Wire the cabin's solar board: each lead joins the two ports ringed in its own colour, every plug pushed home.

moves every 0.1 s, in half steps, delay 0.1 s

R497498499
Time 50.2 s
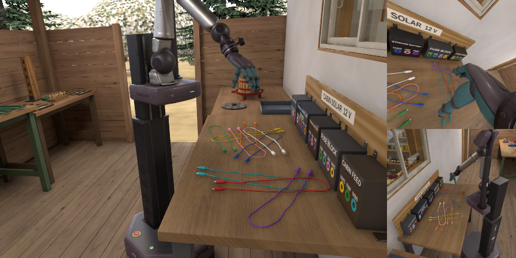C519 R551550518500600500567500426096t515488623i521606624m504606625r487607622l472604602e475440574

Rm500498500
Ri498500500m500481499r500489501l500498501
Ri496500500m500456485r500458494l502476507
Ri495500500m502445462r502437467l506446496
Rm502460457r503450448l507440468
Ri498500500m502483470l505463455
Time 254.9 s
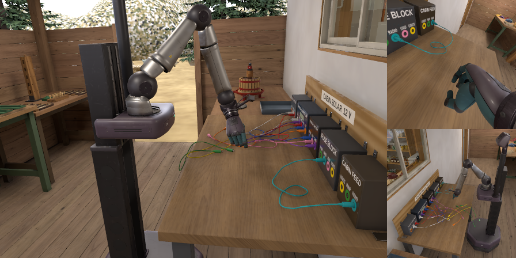C519 R550613517534594496487500401012t517528606i518566608m506544574r490540566l479539559e507482539

R362512585
R367520582500496500500
R388534570
R419550548
R453550526e505544555
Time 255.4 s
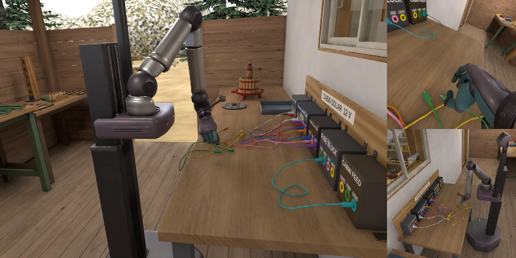C519 R523617536535594496490500401012t517528606i518566608m506544574r490540566l479539559e499483553

R478534511501500502500e504530535
hold
hold
hold
hold
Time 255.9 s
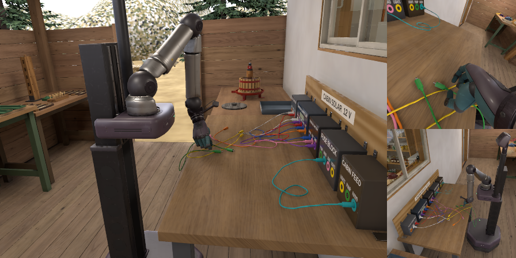C519 R517623539534594497490500401012t517528606i518566608m506544574r490540566l479539559e500489560

R521506497500502500500
R545514494
R563524492500504500500
R563528492500504500500
R539528495500504500500
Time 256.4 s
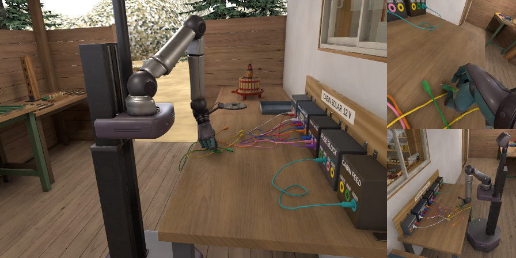C519 R524626538534594496488500401012t517528606i518566608m506544574r490540566l479539559e503491559

R511526498
R484518500
R473512502
R475506501
hold
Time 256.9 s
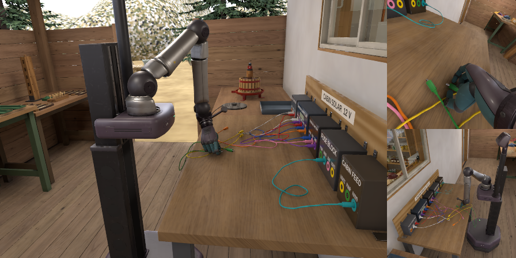C519 R525630538534594495487500401012t518528606i518566608m507544573r490540566l479539559e507495560

hold
hold
Rt497500501m499499501
Rt496500501
hold
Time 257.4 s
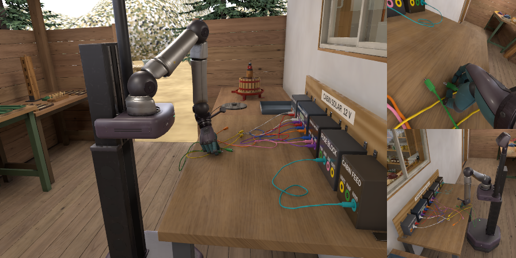C519 R524630539534594496487500401011t520528606i518566608m506543575r490540566l479539559e506495560

Rt495500501m500500499
hold
Rt495500501
Rt495499501
Rt495499501
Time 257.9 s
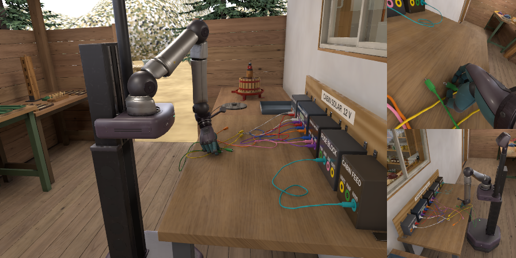C519 R524630539534594496487500401011t519529606i518566608m506543574r490540566l479539559e506495560

Rt495499501
Rt495499500
Rt494499500
Rt494499501
hold
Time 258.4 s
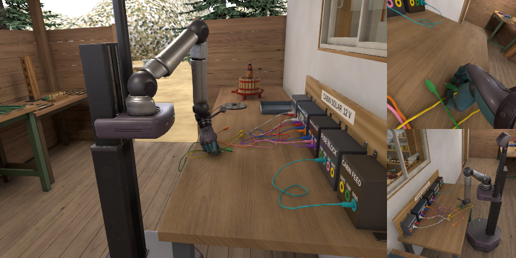C519 R524630539534594496487500401011t517529606i518566608m506543574r490540566l479539559e506495560

hold
hold
Rt498504501i500495500
Rt500504500
R495504499t500503500i500495500
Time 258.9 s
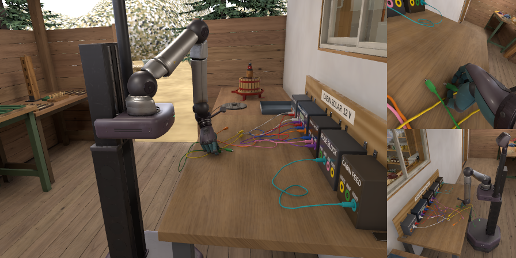C519 R524630539534594496487501401009t517530606i518564608m506543574r490540566l479539559e506495560

Rt500498500i501495500
Ri501495500m500501501
Ri501495500
Ri500495500
Ri500495500
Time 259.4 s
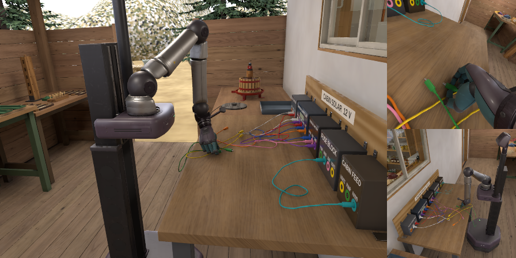C519 R524630539534594496487500401006t519529606i519557608m506543574r490540566l479539559e506495560

Rt499500500i500499499
Rt499507498i501494496m500500498r500500499l500500499
Rt500513496i502489493m500500497r500500497l500500497
Rt500516494i503486491m500500497
R498496497t500515493i502485491m500500497r500500497
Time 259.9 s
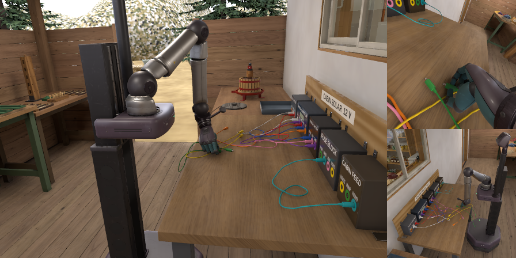C519 R524630539534594496487500401002t519532606i521555608m506544572r490540564l479540557e506496560

R498474497m500500497r500500497l501501498
R500448496t501515492i503484490m500500497l501501498
R510418489t501512493i502485491m500500497r500500497l500501498
R527402479t501507496i502489494m500500497l500500498
R556398462t500506497i502490495m500500497r500501497l500500498e465418418
